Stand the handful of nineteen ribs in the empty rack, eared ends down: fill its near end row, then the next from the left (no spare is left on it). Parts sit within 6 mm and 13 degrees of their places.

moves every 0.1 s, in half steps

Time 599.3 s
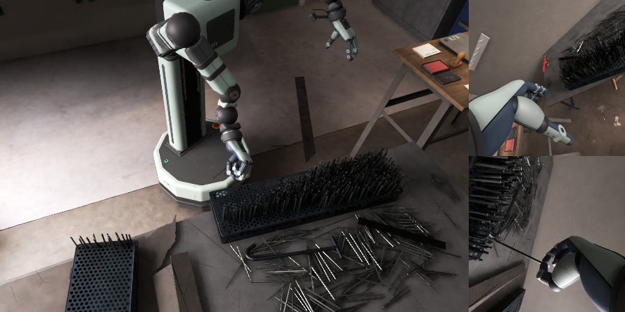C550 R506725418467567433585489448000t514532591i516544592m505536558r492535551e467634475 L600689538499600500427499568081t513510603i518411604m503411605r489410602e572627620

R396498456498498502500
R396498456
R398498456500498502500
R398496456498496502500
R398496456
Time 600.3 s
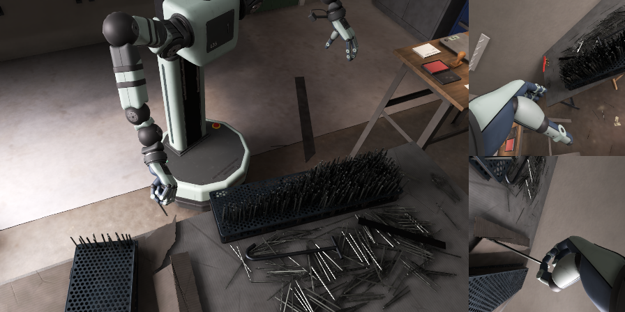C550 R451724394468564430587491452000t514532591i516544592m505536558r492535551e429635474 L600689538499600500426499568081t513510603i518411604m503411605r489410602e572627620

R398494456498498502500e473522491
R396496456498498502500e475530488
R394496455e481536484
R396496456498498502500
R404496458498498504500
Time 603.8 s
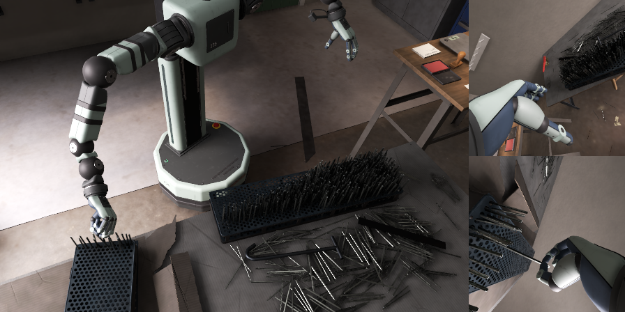C550 R411743378469557424588488455000t514532591i516544592m505536558r492535551e410665468 L600689538499600500426499568081t513510603i518411604m503411605r489410602e572627620

R503510506
R502504504
R500500504
hold
R500498504
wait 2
R497498506502500500500
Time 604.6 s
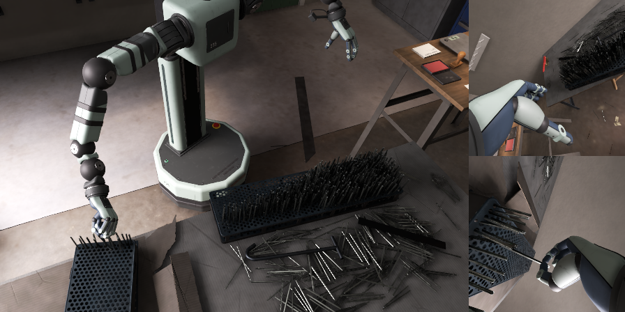C550 R411744379469557424588488455000t514532591i516544592m505536558r492535551e409667469 L600689538499600500426499568081t513510603i518411604m503411605r489410602e572627620

R497498508
R497500506
R500504504502500498500
R500508504
R500508502500500500500
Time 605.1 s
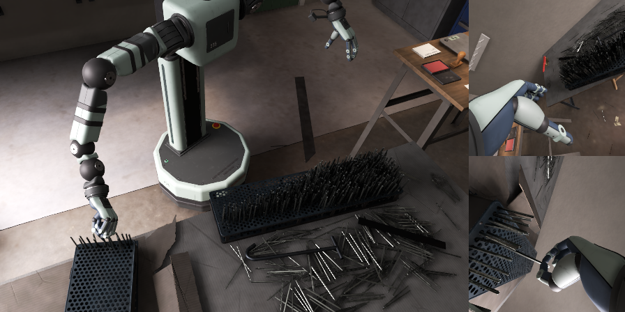C550 R410746380469559425588488454000t514532591i516544592m505536558r492535551e409667469 L600689538499600500426499568081t513510603i518411604m503411605r489410602e572627620

R500508502
R502506502
hold
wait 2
R500498502
hold
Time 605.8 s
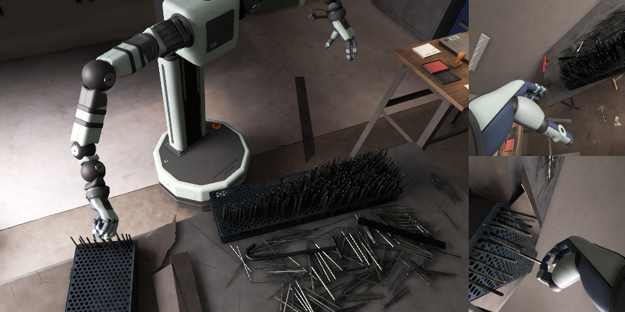C550 R411747379469558425588489454000t514532591i516544592m505536558r492535551e408669469 L600689538499600500426499568081t513510603i518411604m503411605r489410602e572627620

hold
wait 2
R502498504498500502500
Ri501496497m500501499
R502496504
R502496504500500502500
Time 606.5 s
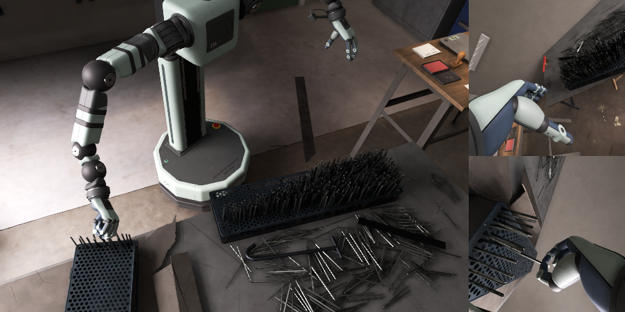C550 R411747380468558425588489454000t514532591i516544592m505537557r492535551e408669469 L600689538499600500426499568081t513510603i518411604m503411605r489410602e572627620

R502498504498500504500
R502498504
R502498504
R502500504
R502502504498500502500
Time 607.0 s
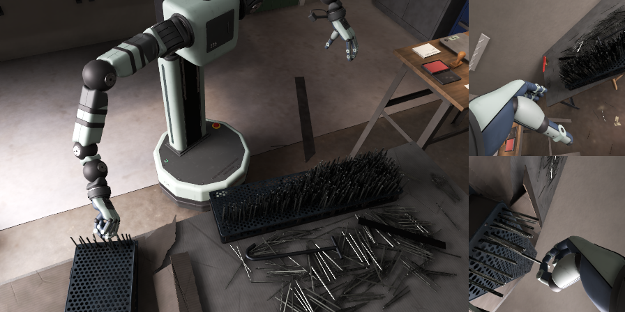C550 R411747380467556424589490455000t514532591i516544592m505537557r492535551e409668469 L600689538499600500426499568081t513510603i518411604m503411605r489410602e572627620

R502508504
R500510504
R500510504
R500508504
R502504504t501503499i501497499
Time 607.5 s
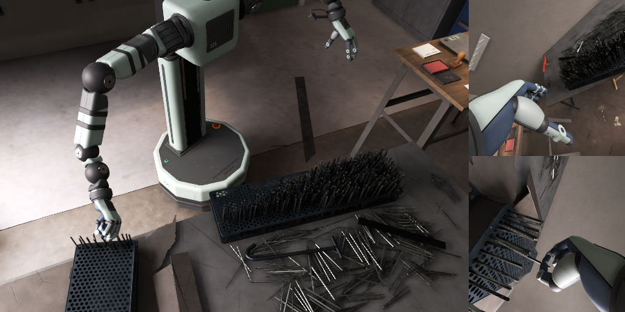C550 R411750380467555424589490455000t514532591i516544591m505537557r492535551e408671469 L600689538499600500426499568081t513510603i518411604m503411605r489410602e572627620

R500504504
hold
hold
hold
hold
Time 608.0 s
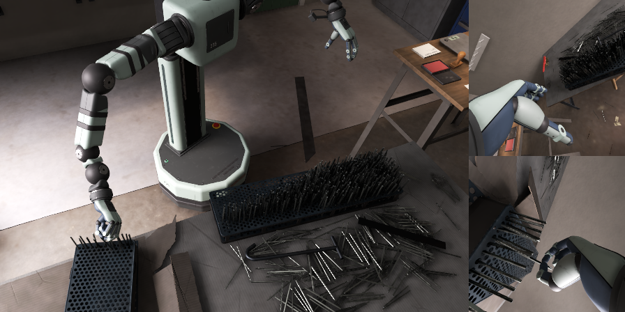C550 R411751380467556424589491455000t514532591i517544592m505537557r492535551e407672469 L600689538499600500426499568081t513510603i518411604m503411605r489410602e572627620

R501500506496500500500
R503504510494500501500
R501510512492500501500
R501510510490500501500
R501510512490500501500
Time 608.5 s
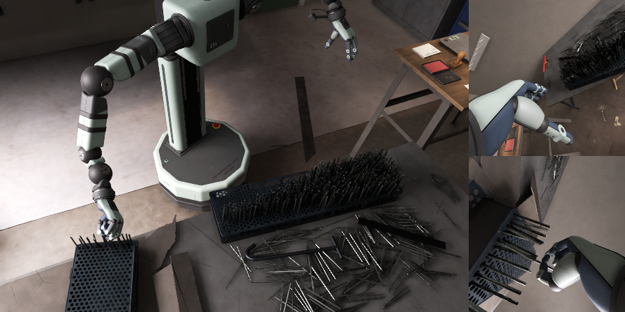C550 R412753382466550420589488455000t514532591i517544592m505537557r492535551e405675470 L600689538499600500426499568081t513510603i518411604m503411605r489410602e572627620

R501508510490500501500
R501506510492500501500
R501504510492500501500i500498499
R501502506t500501500i500499500
Rt500499500i500501500
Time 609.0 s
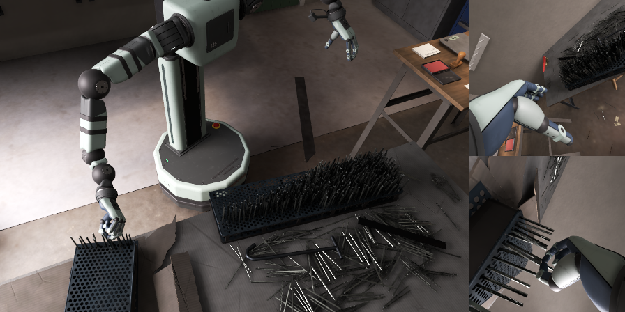C550 R412755384466545418589487456000t514532591i517544592m505537557r492535551e401680473 L600689538499600500426499568081t513510603i518411604m503411605r489410602e572627620

hold
Rt500498500i500502500
Rt500496500i499506500m500500502r500499502
Rt500493500i498509500m500499504r500499503
Rr500499504
